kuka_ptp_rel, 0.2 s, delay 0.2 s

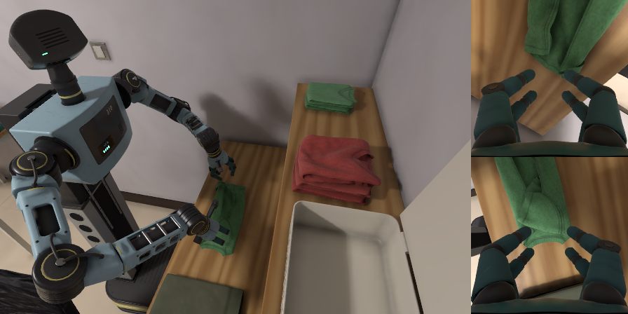R joints 71 52 -95 104 -98 51 -110, 471 -131 108, 13 38 -91, 94 -33 0, 49, tips 19 -33 131, 19 32 131, -19 33 131, -19 -33 131. L joints 28 35 -49 111 30 -98 73, 447 175 90, 22 12 -97, -89 -37 -25, 40, tips 18 28 131, 19 -28 131, -19 -28 131, -19 28 131. Torso joints 758. Base. Camera 661 -608 921, -15 72 -67, 99 16 -5

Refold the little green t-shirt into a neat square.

R: PTP_REL {A1 -0.03, A2 -2.25, A3 0.23, A4 -0.75, A5 -1.62, A6 -0.29, A7 3.77}
R: GRIP(26.9)
R: SET_thumb({thumb_x 0.0, thumb_y 7.8, thumb_z -1.3})
R: SET_index({index_x 0.0, index_y -7.8, index_z -1.7})
R: SET_middle({middle_x 0.0, middle_y -7.9, middle_z -1.5})
R: SET_ring({ring_x 0.0, ring_y 7.9, ring_z -1.5})
L: PTP_REL {A1 -2.09, A2 0.66, A3 1.03, A4 1.99, A5 -1.50, A6 1.55, A7 3.61}
L: GRIP(23.7)
L: SET_thumb({thumb_x 0.0, thumb_y -5.3, thumb_z -1.5})
L: SET_index({index_x 0.0, index_y 8.4, index_z -2.0})
L: SET_middle({middle_x 0.0, middle_y 9.1, middle_z -3.0})
L: SET_ring({ring_x 0.0, ring_y -8.6, ring_z -3.0})
